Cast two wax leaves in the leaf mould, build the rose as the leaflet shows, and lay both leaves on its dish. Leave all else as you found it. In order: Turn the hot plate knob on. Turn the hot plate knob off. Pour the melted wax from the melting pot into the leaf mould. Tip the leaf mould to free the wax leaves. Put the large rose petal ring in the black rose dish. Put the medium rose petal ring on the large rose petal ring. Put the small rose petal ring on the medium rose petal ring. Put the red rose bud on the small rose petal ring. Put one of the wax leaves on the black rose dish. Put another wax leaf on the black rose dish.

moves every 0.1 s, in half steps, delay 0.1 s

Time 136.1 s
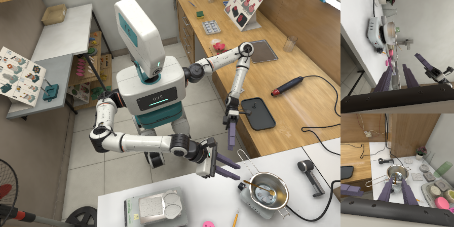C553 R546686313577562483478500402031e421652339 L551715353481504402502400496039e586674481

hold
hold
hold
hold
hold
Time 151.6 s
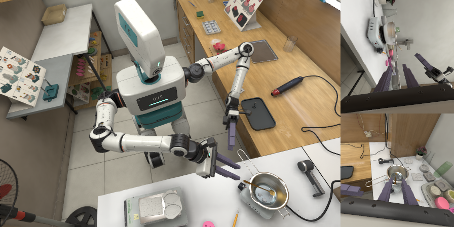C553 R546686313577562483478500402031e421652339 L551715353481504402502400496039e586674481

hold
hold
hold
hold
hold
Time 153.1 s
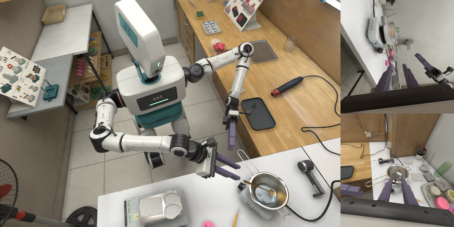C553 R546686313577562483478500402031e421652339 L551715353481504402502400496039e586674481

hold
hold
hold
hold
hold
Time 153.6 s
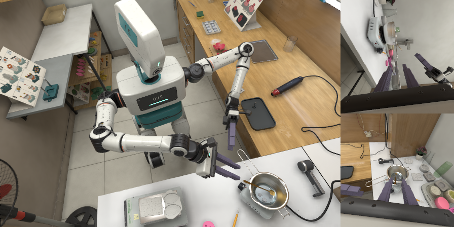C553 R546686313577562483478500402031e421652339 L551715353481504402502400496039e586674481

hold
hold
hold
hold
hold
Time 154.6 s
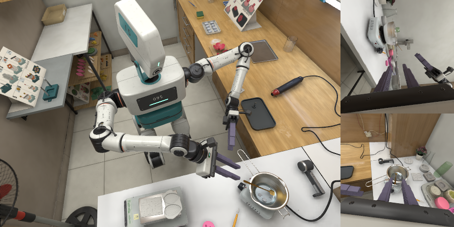C553 R546686313577562483478500402031e421652339 L551715353481504402502400496039e586674481

hold
hold
hold
hold
hold
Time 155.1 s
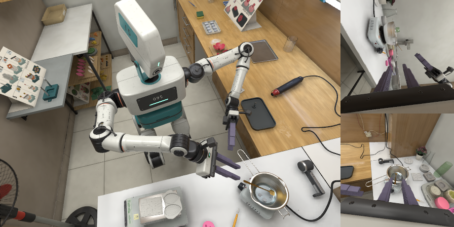C553 R546686313577562483478500402031e421652339 L551715353481504402502400496039e586674481

hold
hold
hold
hold
hold
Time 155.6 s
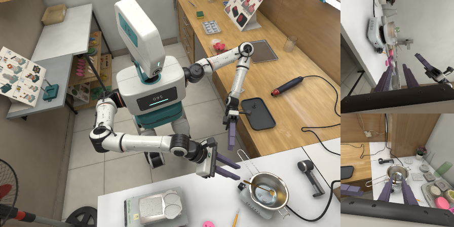C553 R546686313577562483478500402031e421652339 L551715353481504402502400496039e586674481

hold
hold
hold
hold
hold
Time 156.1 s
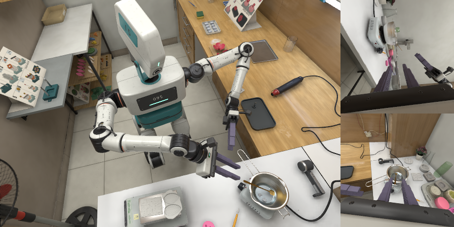C553 R546686313577562483478500402031e421652339 L551715353481504402502400496039e586674481

hold
hold
hold
hold
hold
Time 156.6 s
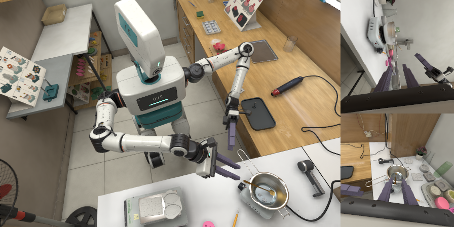C553 R546686313577562483478500402031e421652339 L551715353481504402502400496039e586674481

hold
hold
hold
hold
hold
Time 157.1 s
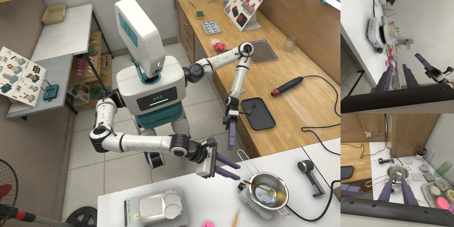C553 R546686313577562483478500402031e421652339 L551715353481504402502400496039e586674481

hold
hold
hold
hold
hold
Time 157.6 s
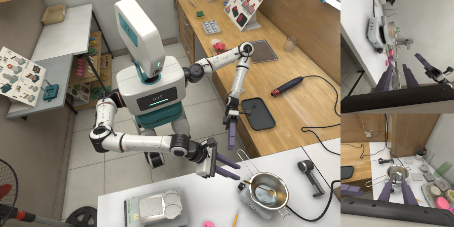C553 R546686313577562483478500402031e421652339 L551715353481504402502400496039e586674481

hold
hold
hold
hold
hold
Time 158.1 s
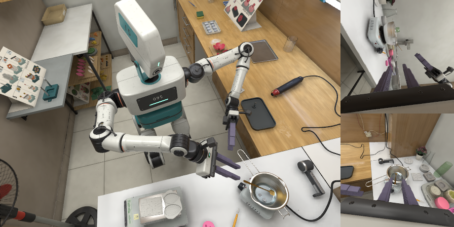C553 R546686313577562483478500402031e421652339 L551715353481504402502400496039e586674481

hold
hold
hold
hold
hold
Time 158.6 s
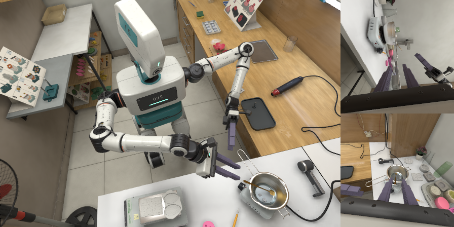C553 R546686313577562483478500402031e421652339 L551715353481504402502400496039e586674481

hold
hold
hold
hold
hold
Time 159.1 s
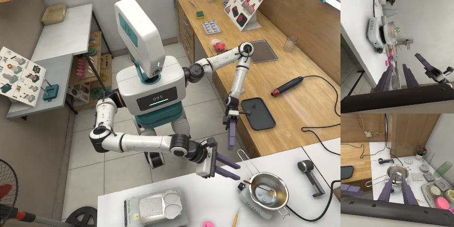C553 R546686313577562483478500402031e421652339 L551715353481504402502400496039e586674481

hold
hold
hold
hold
hold
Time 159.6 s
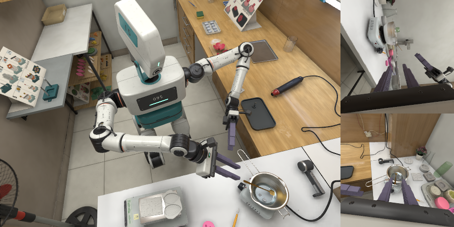C553 R546686313577562483478500402031e421652339 L551715353481504402502400496039e586674481

hold
hold
hold
hold
hold
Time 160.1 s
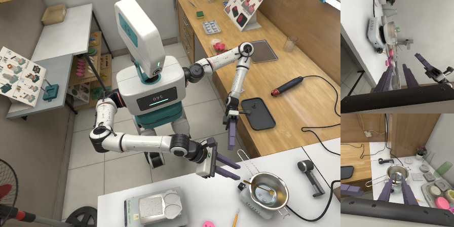C553 R546686313577562483478500402031e421652339 L551715353481504402502400496039e586674481

hold
hold
hold
hold
hold
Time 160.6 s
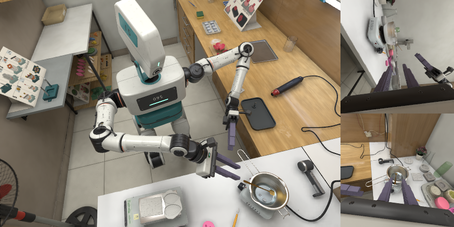C553 R546686313577562483478500402031e421652339 L551715353481504402502400496039e586674481

hold
hold
hold
hold
hold
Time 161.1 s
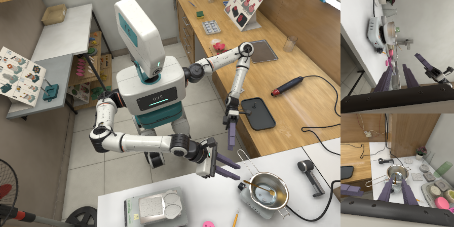C553 R546686313577562483478500402031e421652339 L551715353481504402502400496039e586674481

hold
hold
hold
hold
hold
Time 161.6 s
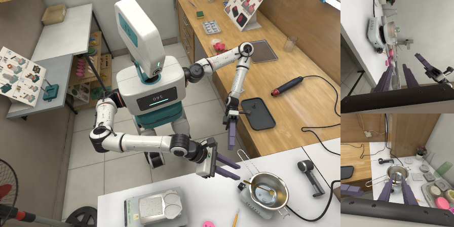C553 R546686313577562483478500402031e421652339 L551715353481504402502400496039e586674481

hold
hold
hold
hold
hold
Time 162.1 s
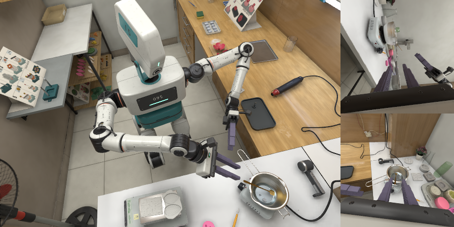C553 R546686313577562483478500402031e421652339 L551715353481504402502400496039e586674481

hold
hold
hold
hold
hold
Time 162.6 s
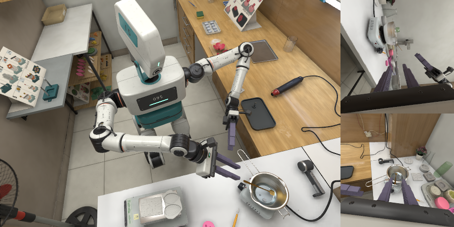C553 R546686313577562483478500402031e421652339 L551715353481504402502400496039e586674481

hold
hold
hold
hold
hold
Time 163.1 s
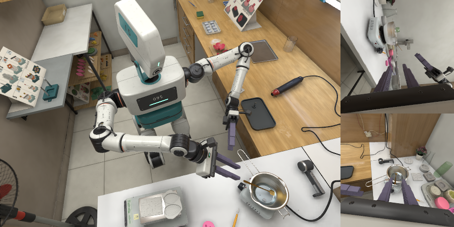C553 R546686313577562483478500402031e421652339 L551715353481504402502400496039e586674481

hold
hold
hold
hold
hold
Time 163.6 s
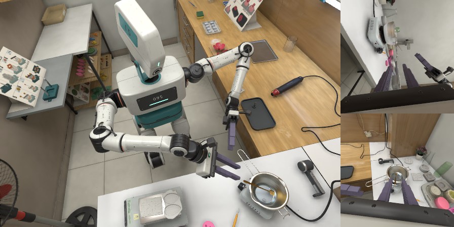C553 R546686313577562483478500402031e421652339 L551715353481504402502400496039e586674481

hold
hold
hold
hold
hold
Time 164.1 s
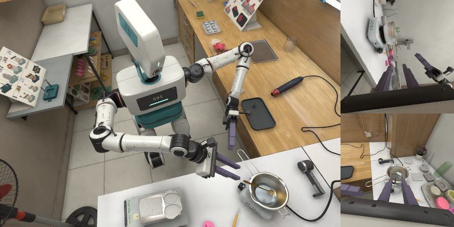C553 R546686313577562483478500402031e421652339 L551715353481504402502400496039e586674481

hold
hold
hold
hold
hold
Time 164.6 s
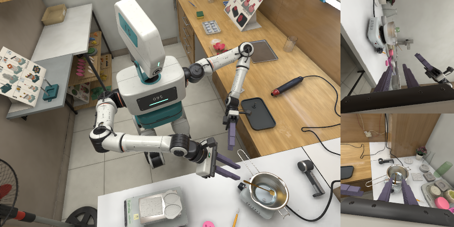C553 R546686313577562483478500402031e421652339 L551715353481504402502400496039e586674481

hold
hold
hold
hold
hold
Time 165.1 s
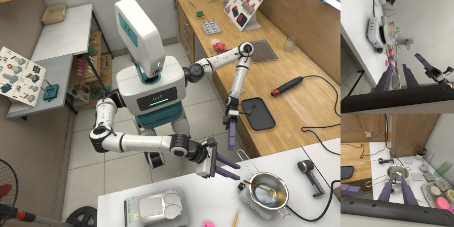C553 R546686313577562483478500402031e421652339 L551715353481504402502400496039e586674481

hold
hold
hold
hold
hold
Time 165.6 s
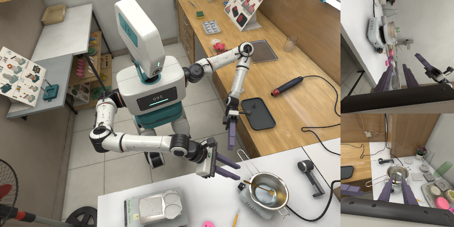C553 R546686313577562483478500402031e421652339 L551715353481504402502400496039e586674481

hold
hold
hold
hold
hold
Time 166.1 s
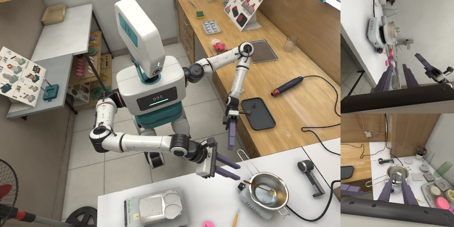C553 R546686313577562483478500402031e421652339 L551715353481504402502400496039e586674481

hold
hold
hold
hold
hold
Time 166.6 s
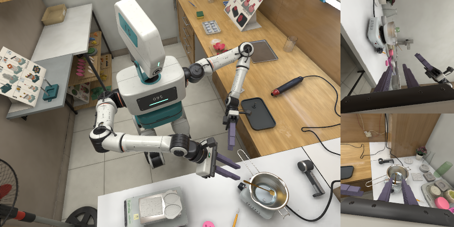C553 R546686313577562483478500402031e421652339 L551715353481504402502400496039e586674481

hold
hold
hold
hold
hold
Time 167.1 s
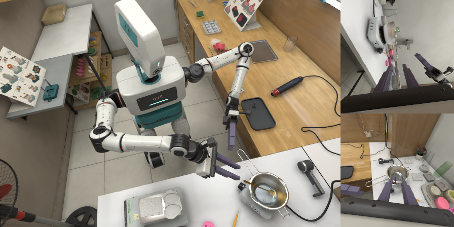C553 R546686313577562483478500402031e421652339 L551715353481504402502400496039e586674481

hold
hold
hold
hold
hold
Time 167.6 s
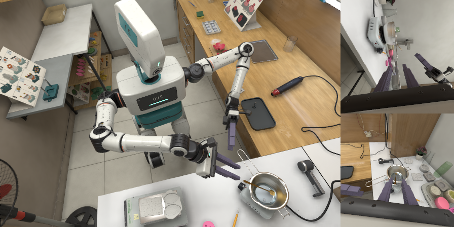C553 R546686313577562483478500402031e421652339 L551715353481504402502400496039e586674481

hold
hold
hold
hold
hold
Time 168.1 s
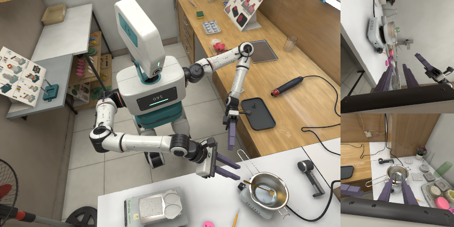C553 R546686313577562483478500402031e421652339 L551715353481504402502400496039e586674481

hold
hold
hold
hold
hold
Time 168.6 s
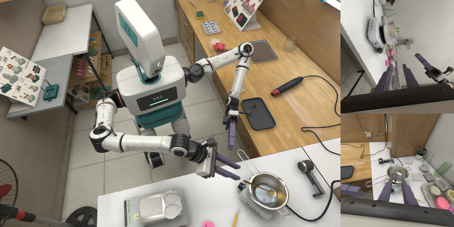C553 R546686313577562483478500402031e421652339 L551715353481504402502400496039e586674481

hold
hold
hold
hold
hold
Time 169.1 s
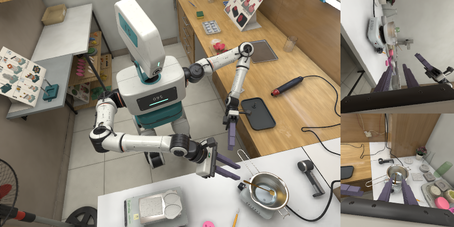C553 R546686313577562483478500402031e421652339 L551715353481504402502400496039e586674481

hold
hold
hold
hold
hold
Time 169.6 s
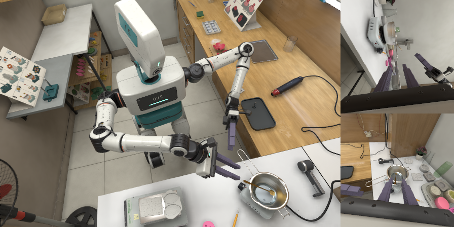C553 R546686313577562483478500402031e421652339 L551715353481504402502400496039e586674481

hold
hold
hold
hold
hold
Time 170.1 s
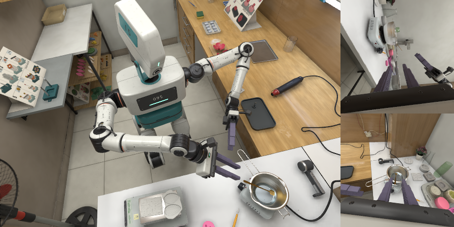C553 R546686313577562483478500402031e421652339 L551715353481504402502400496039e586674481

hold
hold
hold
hold
hold
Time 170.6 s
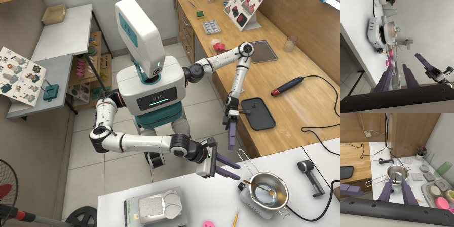C553 R546686313577562483478500402031e421652339 L551715353481504402502400496039e586674481

hold
hold
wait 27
R504516500 L506502484
R512536500 L513502468498500501500
R521562499 L522500453
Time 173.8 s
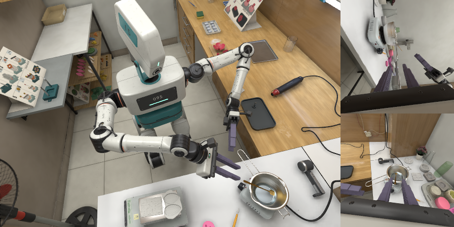C553 R547688313577562483478500402031e421652339 L552715351481504402502400496039e586675480

R527576497 L527500442
R531576497502502499500 L528500437
R533568496 L529500438
R532550494 L530500440
R531536492 L529500441
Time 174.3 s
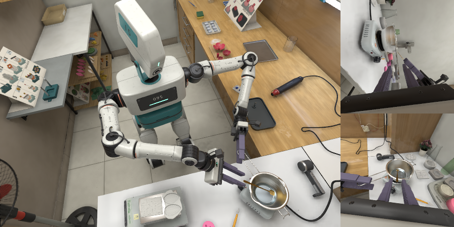C553 R556708312577562483478501402031e430663339 L560715333481503402502400496039e590683466

R523522495 L522500453
R515514497 L515500469
L509500485
R503500501
hold
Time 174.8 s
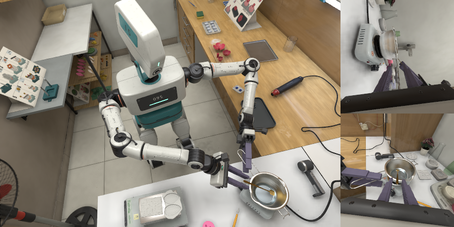C553 R559711311577562483478501403031e434666340 L563715325481503402502400496039e591686460

R500500500500500500469 L501500502500500500461
hold
L500500500
hold
hold
hold
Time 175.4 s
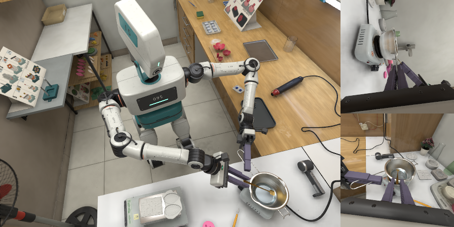C553 R559711311577561483478501403009e434666340 L563714325481503402502400497003e591686460

hold
hold
R493486500
R485468503
R475444506
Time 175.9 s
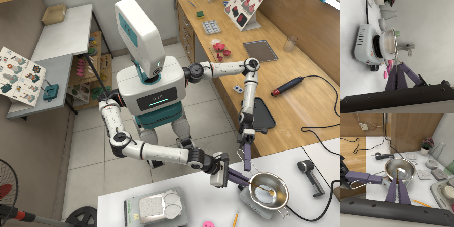C553 R558709311577561483478500403008e432664339 L563714325481503402502400497003e591686460

R468432509
R462426508
R457430507
R438448500500502500500
R419470493500506500500
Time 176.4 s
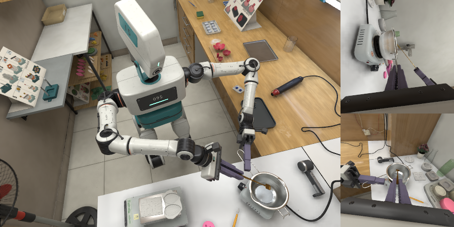C553 R549692313577561482478500403008e424655338 L563715325481503402502400497003e591686460

R406488487500508500500e409472495
R401498487500510500500 L500500500e502492499
R399504487500510500500 L500488500
R399506484500510500500 L500470500
R399504484500510500500 L497446499499500498500
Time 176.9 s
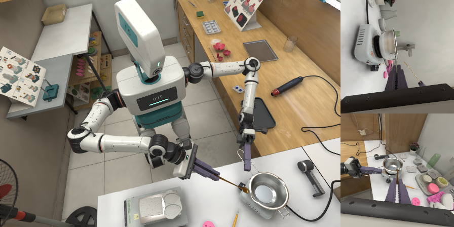C553 R521688310576560475469500405008e393648338 L563713325481504402503400495003e591684461

R398504485500510500500 L493428500498502497500
R398504485502510499500 L477424498497508495500
R403504486502510499500 L463428495496514493500
R426504488500508500500 L460452493496516493500
R450502492e460504519 L461478494498514494500
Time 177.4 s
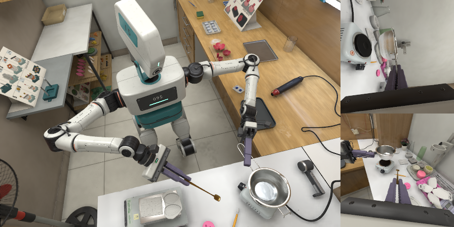C553 R494689306574559468460500408008e369652343 L558696325474505404498400496003e591682462

R461502494501504502500 L466490496500514496500
R461502494500504500500e469506515 L467492497500514496500
R456502495500504500500 L463492498498516494500
R436504489500506500500 L446492494499522491500
R413498487499510498500 L424488492500530488500
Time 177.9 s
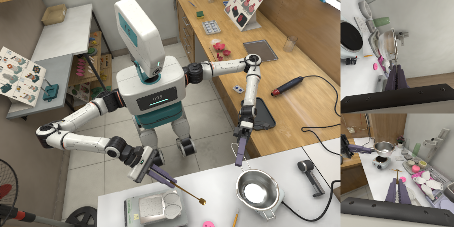C553 R482689305573559465456500410008e359655349 L547694324461506408493400496003e592677456

R400502486500510500500 L415496493500532486500
R399502487500510500500 L415498493500532486500
R399502487500510500500 L415498493500530481500
R399502487500510500500 L412500493498528478500e483438433
R399502484500510500500 L416504492497524473500e477438434
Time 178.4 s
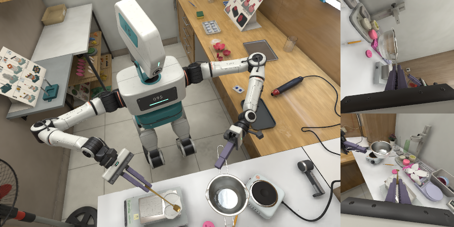C553 R455690301569558457448500415008e340666363 L523693322437515424477403499003e590661439

R403502486500510500500 L424508492495518470500e472442442
R421502489500508500500 L432510491494510468500e471448452
R444502494500506500500 L440512491493504467500e471454459
R471500495 L448512493492502465500e472460464
L451514494492502465500
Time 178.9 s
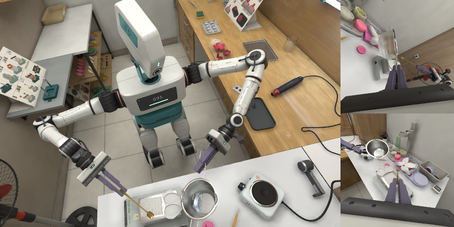C553 R433690298566558452442500419008e332674375 L504696319436532430450414507003e582647426

L451512491490500466500
R500500500 L452512493490500466500
L461510494492500472500
L472506497494502480500
L486504497
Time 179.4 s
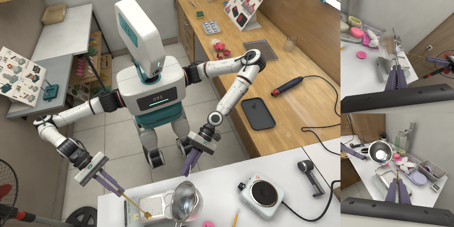C553 R433690298566558452441500419008e332674374 L492699317447544428427432512003e575641418

hold
hold
hold
hold
hold
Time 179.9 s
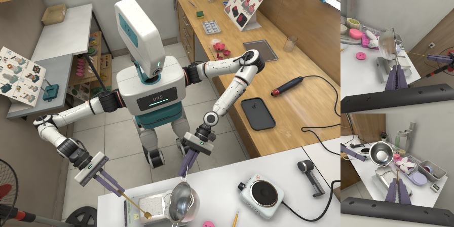C553 R433690298566558452442500419008e332674374 L491700317448546428425435513003e574640416

hold
L500498500499500498500
hold
hold
hold
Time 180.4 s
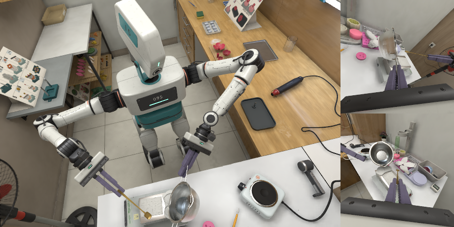C553 R433690298566558452441500419008e332674374 L491700317448546428425436513003e573639416

hold
hold
hold
hold
hold
